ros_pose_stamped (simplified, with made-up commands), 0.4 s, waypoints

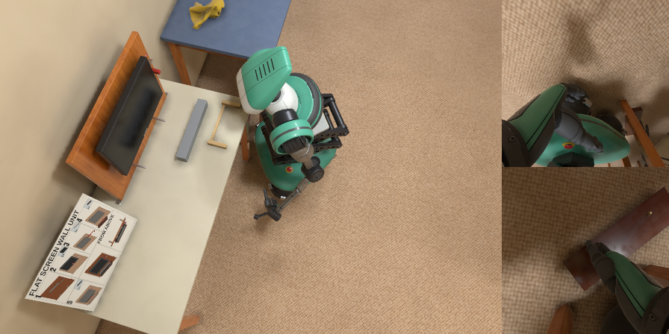R 304 -269 99, 24 64 -73, 0 -75 -66, 28, tips 55 104 74, 26 143 97, 5 151 105, -17 145 97, -40 121 88. L 272 263 279, -6 -96 -27, 10 -27 96, 96, tips 15 12 123, 21 -106 124, 4 -106 125, -13 -106 122, -28 -104 102. Base. Camera 497 816 2302, -9 -35 -93, -96 28 -2
right_pose: {position: {x: 0.3044, y: -0.2690, z: 0.0986}, orientation: {x: -0.929, y: 0.042, z: -0.111, w: 0.349}}
right_gripper: {position: 0.0284}
right_thumb: {thumb_x: 0.0555, thumb_y: 0.1037, thumb_z: 0.0744}
right_index: {index_x: 0.0265, index_y: 0.1432, index_z: 0.0966}
right_middle: {middle_x: 0.0053, middle_y: 0.1510, middle_z: 0.1050}
right_ring: {ring_x: -0.0173, ring_y: 0.1450, ring_z: 0.0971}
right_little: {little_x: -0.0399, little_y: 0.1211, little_z: 0.0876}
left_pose: {position: {x: 0.2715, y: 0.2635, z: 0.2794}, orientation: {x: 0.796, y: 0.021, z: -0.057, w: 0.603}}
left_gripper: {position: 0.0960}
left_thumb: {thumb_x: 0.0153, thumb_y: 0.0121, thumb_z: 0.1230}
left_index: {index_x: 0.0211, index_y: -0.1058, index_z: 0.1242}
left_middle: {middle_x: 0.0039, middle_y: -0.1063, middle_z: 0.1253}
left_ring: {ring_x: -0.0127, ring_y: -0.1064, ring_z: 0.1215}
left_little: {little_x: -0.0284, little_y: -0.1045, little_z: 0.1022}
base: {forward: 0.0000, left: 0.0000, turn_left: 0.000}

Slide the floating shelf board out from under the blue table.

right_pose: {position: {x: 0.2898, y: -0.2597, z: 0.0953}, orientation: {x: -0.933, y: -0.041, z: -0.063, w: 0.352}}
right_gripper: {position: 0.0303}
right_thumb: {thumb_x: 0.0555, thumb_y: 0.1036, thumb_z: 0.0745}
right_index: {index_x: 0.0267, index_y: 0.1431, index_z: 0.0967}
right_middle: {middle_x: 0.0033, middle_y: 0.1551, middle_z: 0.0996}
right_ring: {ring_x: -0.0172, ring_y: 0.1452, ring_z: 0.0970}
right_little: {little_x: -0.0405, little_y: 0.1233, little_z: 0.0845}
left_pose: {position: {x: 0.2717, y: 0.2634, z: 0.2795}, orientation: {x: 0.796, y: 0.021, z: -0.057, w: 0.602}}
left_thumb: {thumb_x: 0.0156, thumb_y: 0.0126, thumb_z: 0.1233}
left_index: {index_x: 0.0210, index_y: -0.1054, index_z: 0.1244}
left_middle: {middle_x: 0.0040, middle_y: -0.1063, middle_z: 0.1253}
left_ring: {ring_x: -0.0126, ring_y: -0.1058, ring_z: 0.1215}
left_little: {little_x: -0.0284, little_y: -0.1046, little_z: 0.1023}
base: {forward: 0.0001, left: -0.0001, turn_left: 0.000}
